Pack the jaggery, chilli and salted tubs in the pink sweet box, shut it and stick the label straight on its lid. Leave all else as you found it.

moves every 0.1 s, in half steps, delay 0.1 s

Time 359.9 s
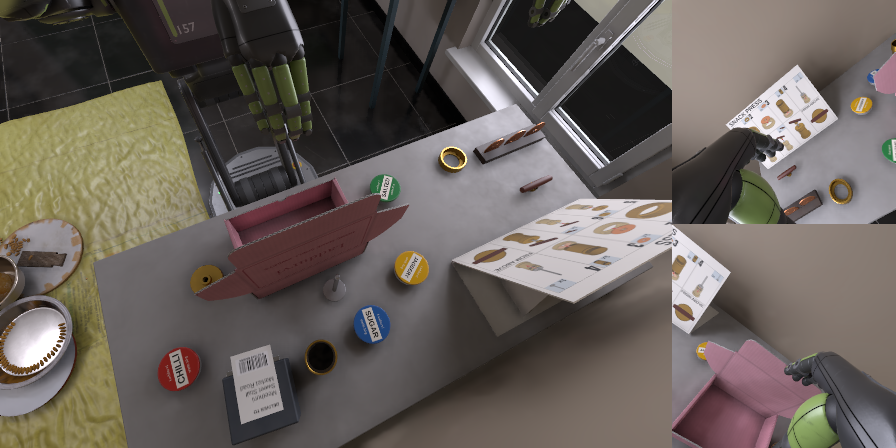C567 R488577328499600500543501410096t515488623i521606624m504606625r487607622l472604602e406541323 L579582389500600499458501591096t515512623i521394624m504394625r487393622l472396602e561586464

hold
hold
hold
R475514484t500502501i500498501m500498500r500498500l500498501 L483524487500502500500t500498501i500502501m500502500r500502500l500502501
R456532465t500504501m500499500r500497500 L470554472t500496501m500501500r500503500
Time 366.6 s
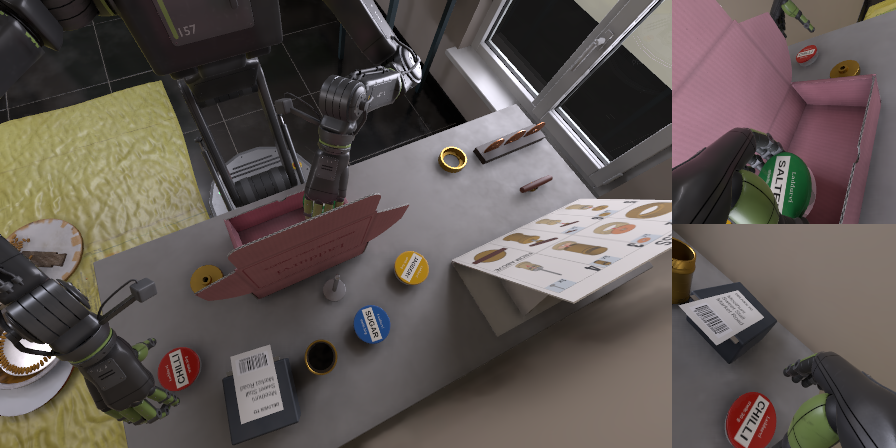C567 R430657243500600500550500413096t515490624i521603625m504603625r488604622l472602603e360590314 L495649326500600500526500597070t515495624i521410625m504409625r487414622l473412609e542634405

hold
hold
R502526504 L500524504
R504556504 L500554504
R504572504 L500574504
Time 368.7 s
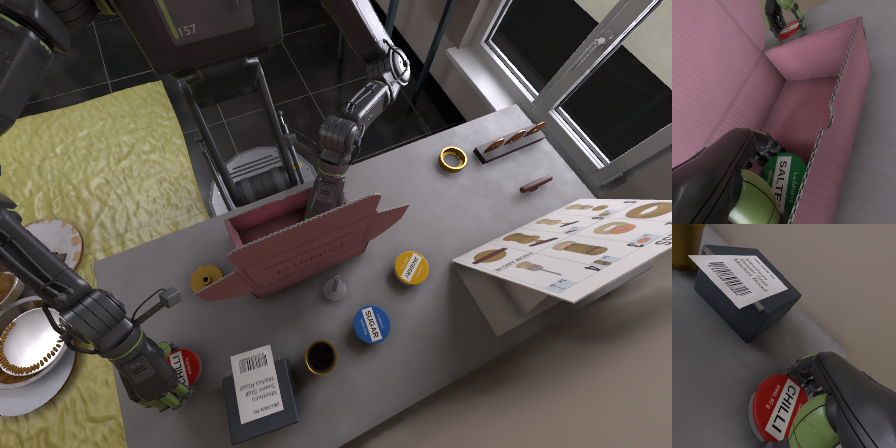C567 R430676244500600500550500413070t515506624i521591625m504590626r488585622l473587609e365600313 L495673326500600500526500597088t515505624i521402625m504402625r487402622l473402606e539642414

R502492504 L502446502t500505500i500495500m500495500r500495500l499495498
R502464508500498500500e492478500 L508428504
R501436518e478464503 L519422509r500496500
R503428554498492500500e455464511 L551432521
R504438592500486500500e434468524 L582446533
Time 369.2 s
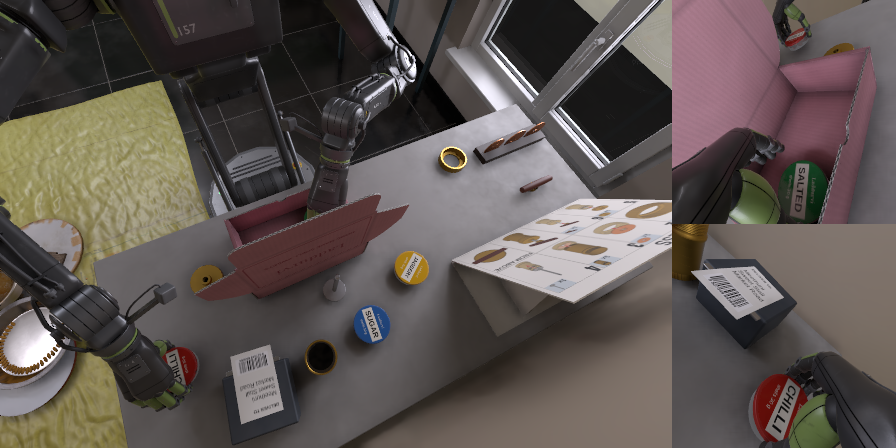C567 R430668246500600500551500414070t515506624i521591625m504590626r488585622l473587609e359594314 L498658327500600500526500597096t516509624i521397625m504397625r487397622l472398603e544635413

R505446615500482500500e434474528 L598454538500502502500t499501500
R507450621500482500500e442478528 L600456536
R509452621502480500500 L604458531
R513460619502476500500 L607464525500502500500
R529464614502472500500 L608472511500504500500
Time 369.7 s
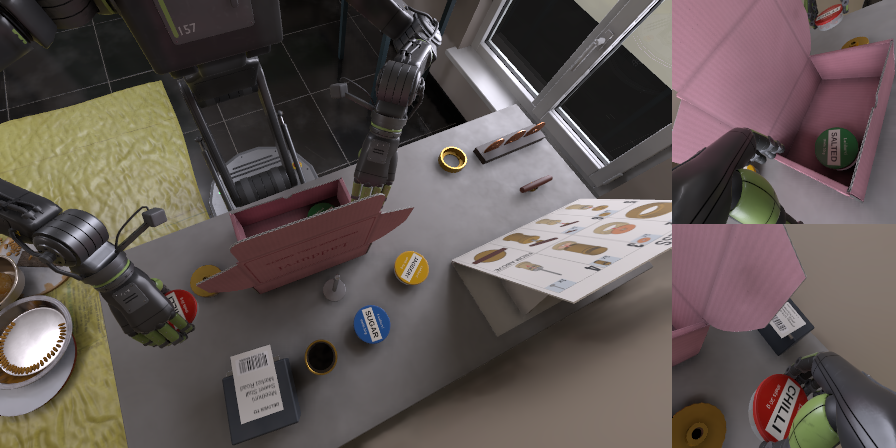C567 R431655277500600499565499424070t515506624i521591625m504590626r488585622l473587609e344588322 L525647336500600500527500596096t515510624i521397625m504397625r487397622l472398603e556624427

R549470607502470500500 L607484493500504500500
R574478595502472500500e540492474 L593504462500506500500
R595482580502474500500 L572522430500508500500
R604486571502476500500 L544524407500510500500
R602490566500476500500 L521520395498510500500
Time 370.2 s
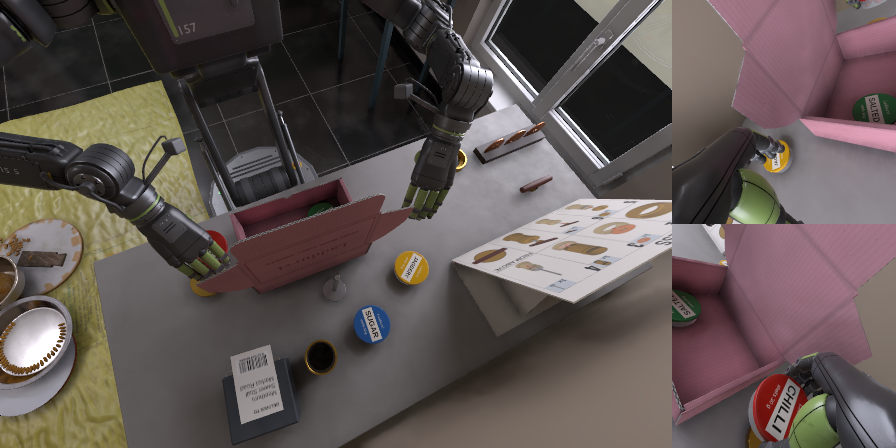C567 R449648302500600500582500443070t515506624i521591625m504590626r488585622l473587609e355587316 L549648326499600500533500594096t515510624i521397625m504397625r487397622l472398603e556621417

R583504557500476500500 L503518392498508498500
R561512544500478498500 L492520397
R533510524500486498500e535504490 L485518411498504498500
R509502509 L486516431
L490508461
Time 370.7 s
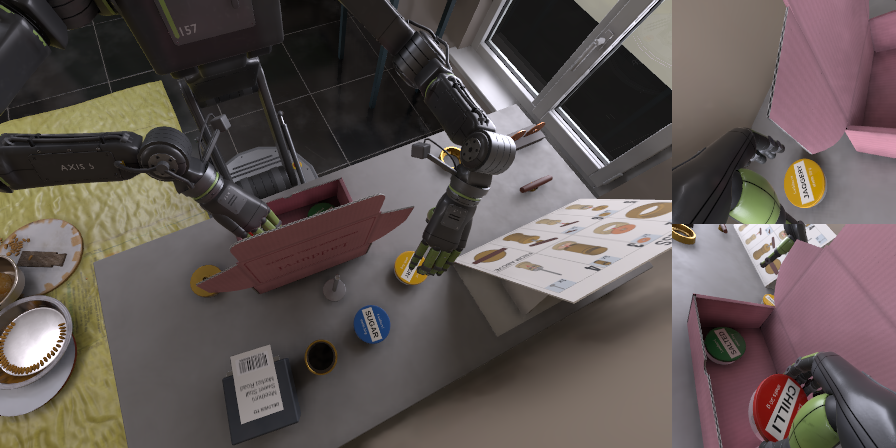C567 R466650313500600500591500458070t515506624i521591625m504590626r488585622l473587609e369589311 L550653299499600500539500592096t515510624i521397625m504397625r487397622l472398603e546617392

hold
R498498502 L498498502
hold
R500502502 L498504502
R507524508500506500500 L498530500
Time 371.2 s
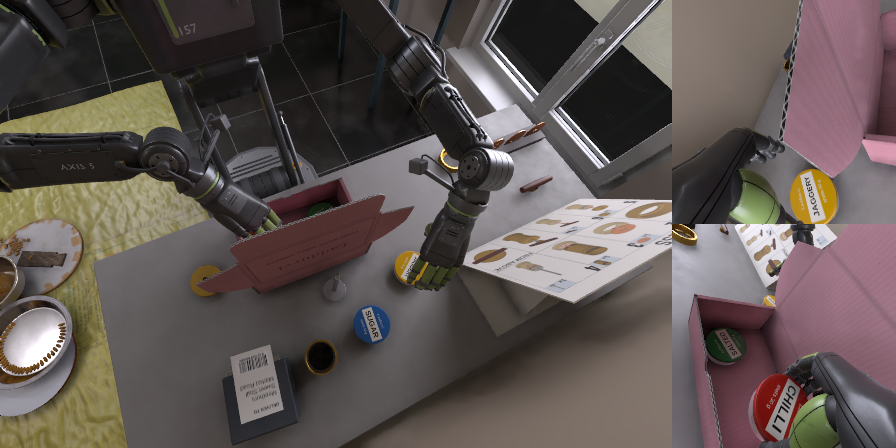C567 R466650313500600500591500458070t515506624i521591625m504590626r488585622l473587609e368589311 L549654296500600500539500592096t515510624i521397625m504397625r487397622l472398603e545617391

R513548517500510500500 L498558500
R511568515 L500574500
R504576506 L500574500t500493500i500504500m500507500r500505500l500502501
R498570502e510540507 L498560502t500487500i500510500m500513500r500511500l501507503
R498558500e510528505 L498542504m500513500r500511500
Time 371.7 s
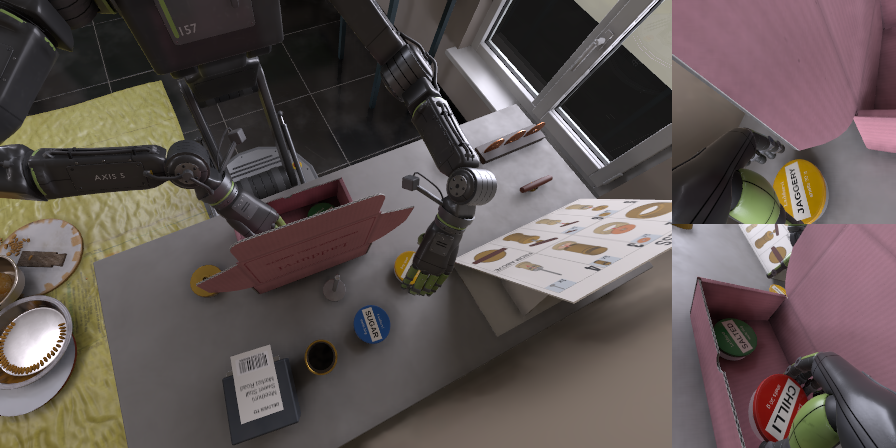C567 R469666315500600500589500454070t515506624i521591625m504590626r488585622l473587609e373600311 L549671296500600500539500592091t515507624i521401626m504400625r487400622l472399604e541623390

R498542502 L498518502t500493499i500506498m500511500r500511500l500504502
R498530502t500512500i500493501m500496500 L498506502t500506499i500495499m500501500r500504500l500505503
R498514500t500504500i500498500m500499500 Lt500500501i500497500
Rt500499500i500501500m500501500r500501500l500501500 Lt500493502i500501501m500501500
R500498502t500497500i500503500m500503500r500504500l501501500 Lt501483501i500511501m500507500r500503500l500505501
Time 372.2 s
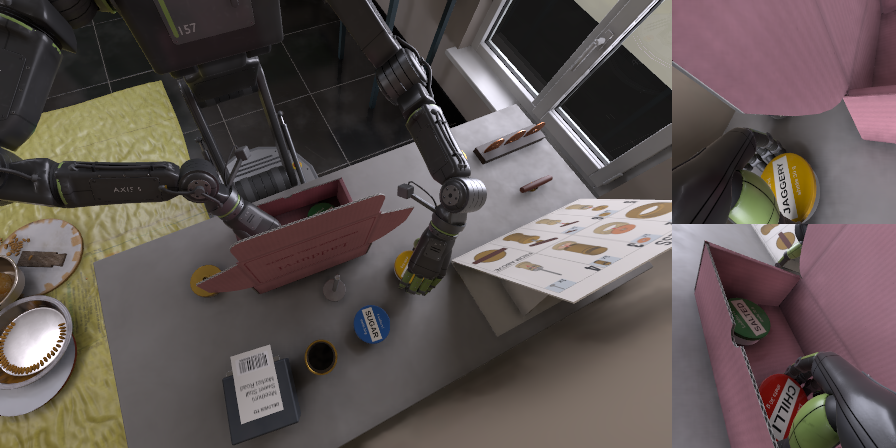C567 R468675315500600500589500454071t515505624i521592625m504590626r488585622l473587609e374604312 L549675296500600500539500592079t515501625i521404625m504409625r487411622l473409608e540623389

Rt500495500i500505500m500505500r500506500l500505499 Lr500504500
Rt500490500i500508500m500508500r500512500l500511496 Lm501508499l500502500
Rt500492500i500504500m500505500r500510500l499510497
Rt500496500i500501500 Lt499489500i499505500
Ri500498500 Lm500507500
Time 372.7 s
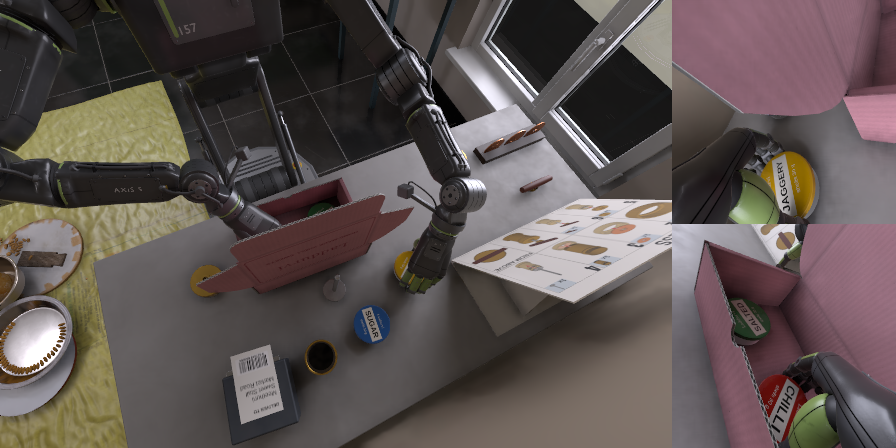C567 R469675315501600500589500454089t515495624i521600625m504598626r488597622l472598605e374604312 L549675296500600500539500592071t516496625i521409626m504411625r487414622l474416611e540623389

Rt500501500
R498494502
R498472502
R498446502500502500500t500494500i500506500m500506500r500506500l500504498 L498492502
R496426500t500492499i500508499m500508500r500508500l500506497 L498466504
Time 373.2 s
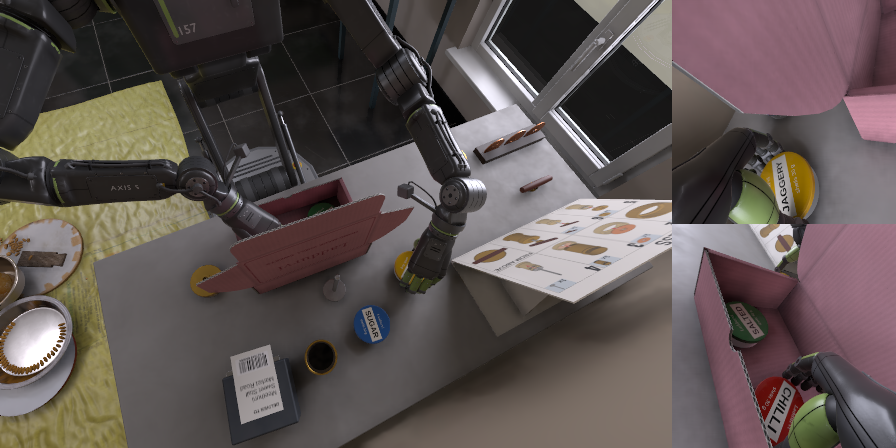C567 R468669315501600500588500453090t515494624i521600625m504599626r488599622l472599605e373601312 L549675296500600500539500592071t515496625i521409626m503411625r487414622l474417611e540623389

R492416498r500507500 L500440508500496500500
R481408491502502498500e474444498 L502432526500476498500
R469406484502506498500e460442504 L505440548500454498500
R459404477502508496500e449444511 L502450572500442500500
R456400473504508496500e445448515 L497454588500438500500
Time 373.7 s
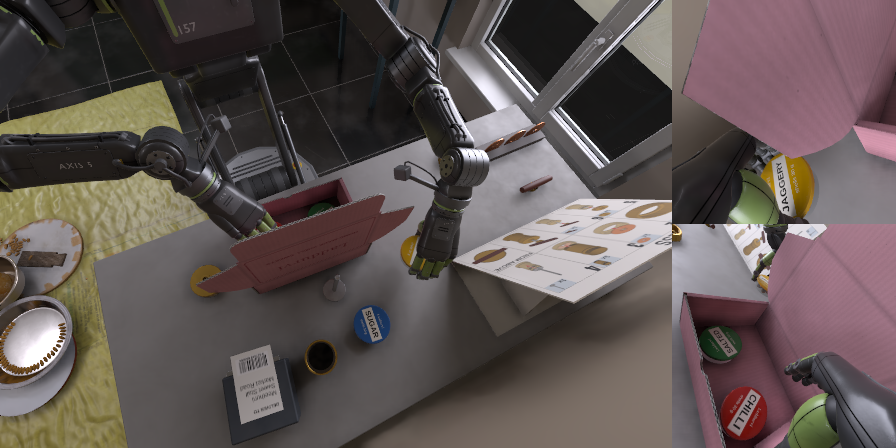C567 R462646311502600501586498450096t515488623i521606624m504606626r487607622l472604603e364587312 L550660305501600499511500599071t515496625i521409626m503411625r487414622l474416611e548624404

R452398469506510494500e442452522 L482460599502438500500e521512551
R450400467506512494500 L468464602502442500500e523508578
R446406459509518491500 L442466591498448500500
R447414451511522489500 L417474573500456500500
R456430429511524487500 L397476540502464500500
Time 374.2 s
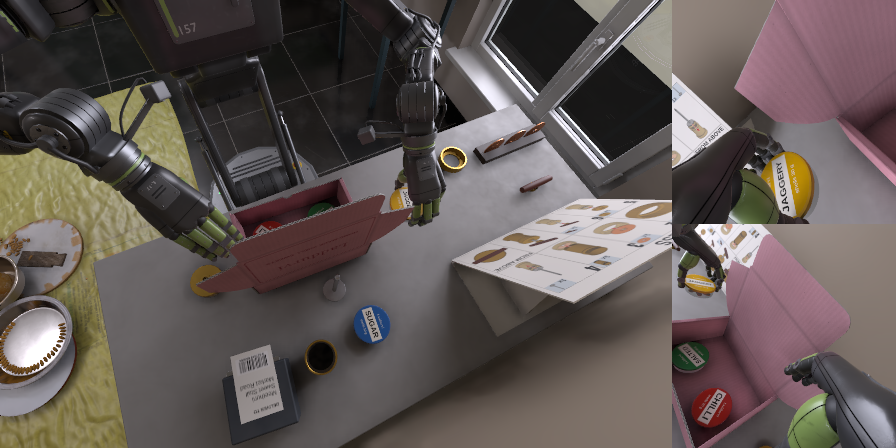C567 R449620301511599507578496438096t515488623i521606624m504606626r487607622l472604603e348578319 L539651330501600499461501592071t515496625i521409626m503411625r487414622l474416611e552628422

R472454406511526487500 L387480509502472500500
R487482391511524489500e508500495 L385484481502478500500
R497504390509520491500e527502484 L386486465502482500500
R502512406506516494500e527506484 L391488453502484500500
R502514428504512494500e525508486 L393490447502486500500
